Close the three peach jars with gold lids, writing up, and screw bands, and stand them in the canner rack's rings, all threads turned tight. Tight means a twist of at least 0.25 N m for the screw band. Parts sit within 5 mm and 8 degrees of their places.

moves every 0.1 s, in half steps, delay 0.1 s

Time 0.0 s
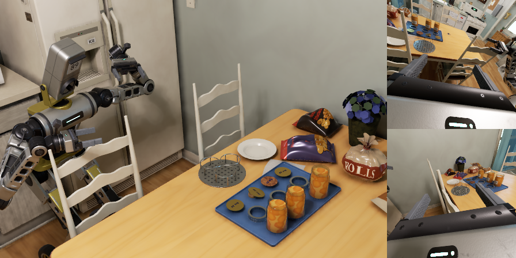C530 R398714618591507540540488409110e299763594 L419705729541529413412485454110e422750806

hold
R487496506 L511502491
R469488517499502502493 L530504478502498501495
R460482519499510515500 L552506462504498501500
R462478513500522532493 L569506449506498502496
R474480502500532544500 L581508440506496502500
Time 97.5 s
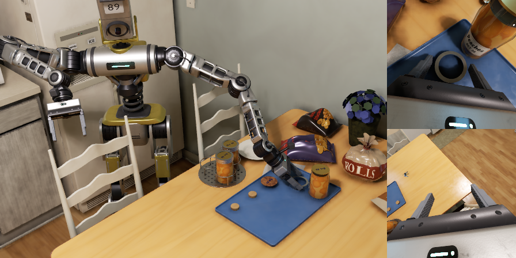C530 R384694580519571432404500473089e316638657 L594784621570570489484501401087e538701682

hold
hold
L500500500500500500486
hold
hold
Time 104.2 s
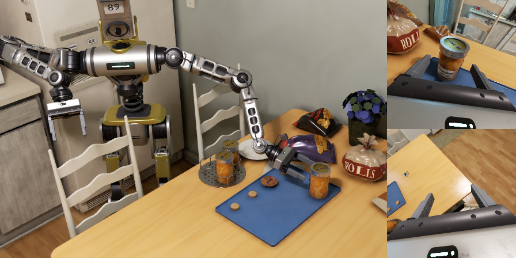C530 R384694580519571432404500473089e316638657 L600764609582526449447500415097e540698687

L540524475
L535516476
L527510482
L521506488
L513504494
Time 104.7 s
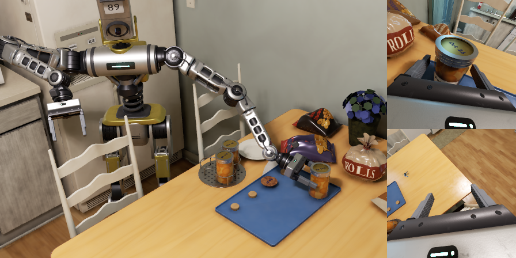C530 R384694580519571432404500473089e316638657 L610769603582526449447500415097e533709678

hold
hold
L499500502500498500470
hold
L500500500500500500500
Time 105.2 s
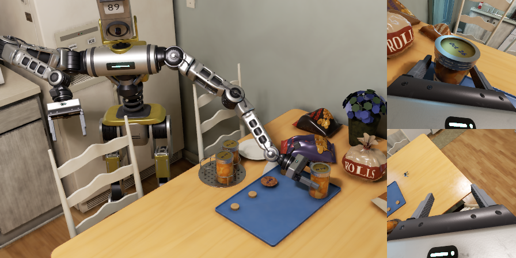C530 R384694580519571432404500473089e316638657 L611770603582527450448500415077e531710675

hold
hold
hold
L498480499500502500490
L492460498
L473438498499506497500
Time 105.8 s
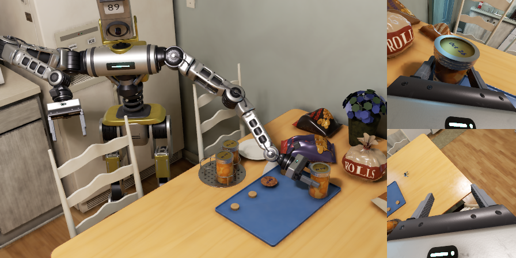C530 R384694579519571432404500473089e316638657 L610769603581527449447500415074e532709677

L443430494499514497500
L423434491499520497500
L415442489499522497500
L410452487499522497500
L405460488498524499500
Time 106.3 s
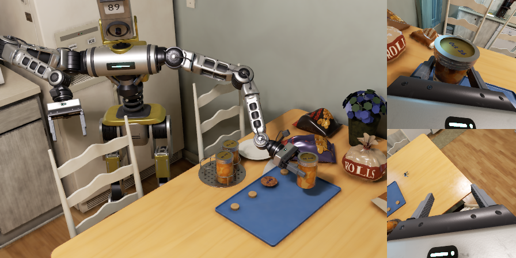C530 R384694579519571432404500473089e316638657 L594755601574527439436500423074e542693689

L401468487498524499500
L401474488496524499500
L397482487496526499500
L397486485499526497500
L397490485499526497500
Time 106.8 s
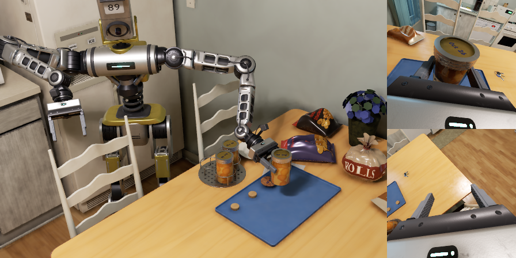C530 R384694579519571432404500473089e316638657 L568749598558527424421500439074e545685693

L397492487498526499500
L394494488498526499500
L394496488498526499500
L396496489498524499500
L396496491498524499500
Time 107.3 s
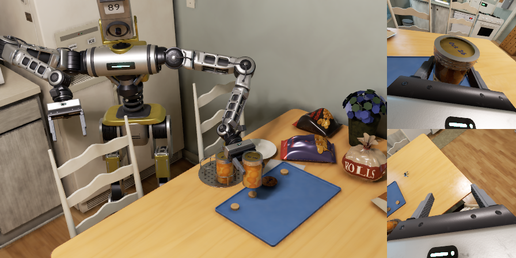C530 R384694579519571432404500473089e316638657 L540748595539527412408500460074e544687693

L396494491498526499500
R502502501501498503500 L396496491500526500500e493518483
R510512503502486513500 L396496491500526500500e492520480
R520526504502470526500 L395496493498526499500e488526479
R527538507502452539500 L397498493498526499500
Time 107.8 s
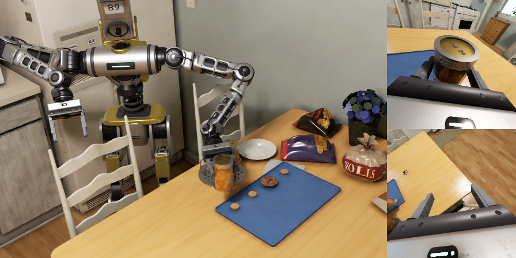C530 R385695580519572433405496469089e317638657 L512748592517527405402500482074e542693689

R533546509501438549500 L395496493499526502500
R539552511503426554500 L395496493499524502500
R543556510503420556500e549504466 L394496495500524500500
R545558511503418554500 L396498495500526500500
R544558512504414552500 L396498495498526499500
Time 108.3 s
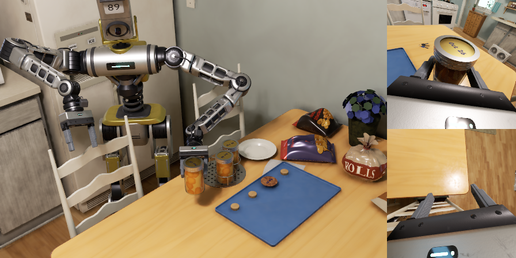C530 R394708582520582447448463423089e327638649 L484748590495527404400500506074e538701683

R544558512503412547500 L396502495498526499500
R543558510504412546500 L396506495500524500500
R543558510505410544500 L401514495499524502500
R542558512506408540503 L400520497499526502500
R542558512507406536500 L404530496498524499500e455532464
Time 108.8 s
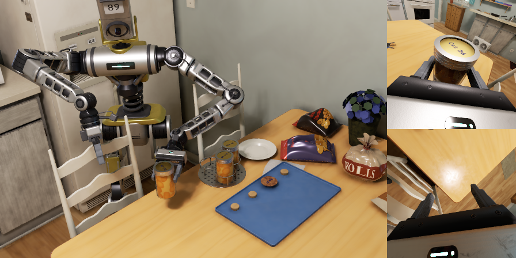C530 R406724584516593466537463415089e340647639 L456750588472527408404500529074e529712674

R542556512508406532500 L408536497500522500500
R543556510510406528500 L412544498500522500500
R543556510508404526500 L420548499500520500500
R539552511510404522500 L437552500500516500500
R535546509510408520500 L460550501500510500500
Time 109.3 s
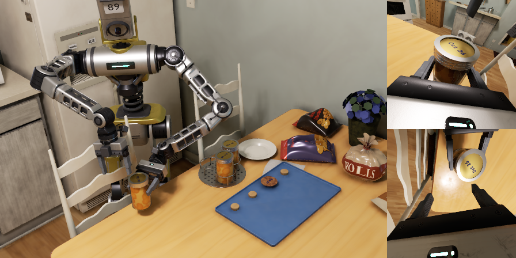C530 R418740587509599486596488476092e356662632 L431761587453527416412501548074e516721666

R531540508510412516500 L480540502
R527534507507418511500 L495530503499502502500
R519526506506434508500 L499514502
R513518504504452506500
R508510502503474503500
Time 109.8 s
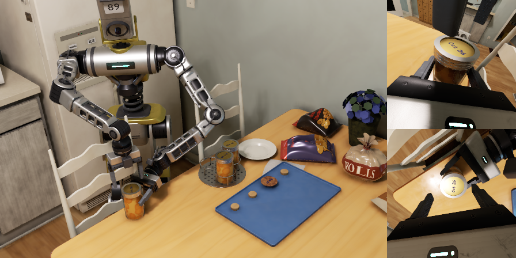C530 R426750589501600498587500550092e370674631 L425771587449526418415500553074e509727667

hold
hold
hold
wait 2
Re494512500
Re492524499
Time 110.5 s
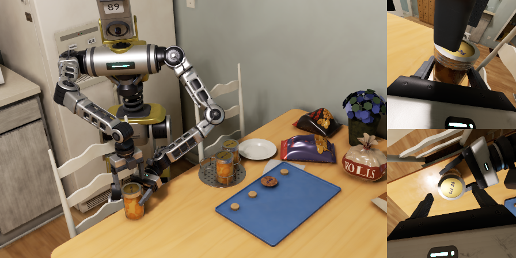C530 R427752590500600500581500559092e372675632 L425771587449526418415500553074e509727667

Re489530501
Re491526501
R500500500
hold
hold
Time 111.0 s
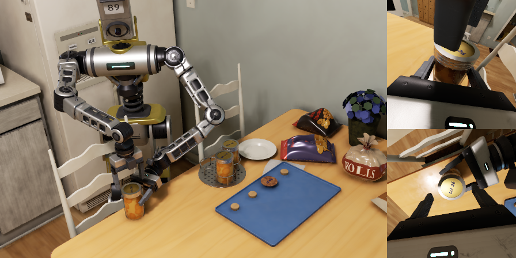C530 R427752590500600500581500559092e370681632 L425771587449526418415500553074e509728667

hold
R500506500500492500500
R501512498500482500500
R500520500500482500500
R502526501500484500500
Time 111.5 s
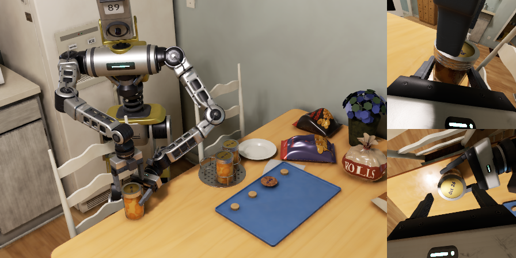C530 R427753589500600500576500566092e371682632 L425771587449526418415500553074e509728667

R500528500500490500500
R500528500
R500522500
R500514500
hold
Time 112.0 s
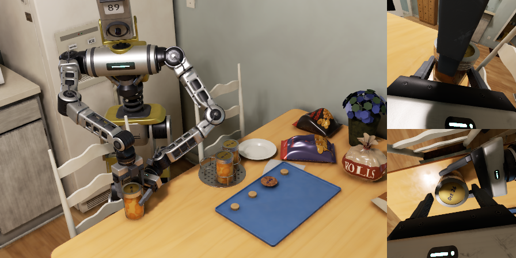C530 R427760589500600500572500570092e373686633 L425771587449526418415500553074e509728667

hold
R502500501500500500478
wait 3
R500500500500500500495
hold
hold
R500500500500530500500
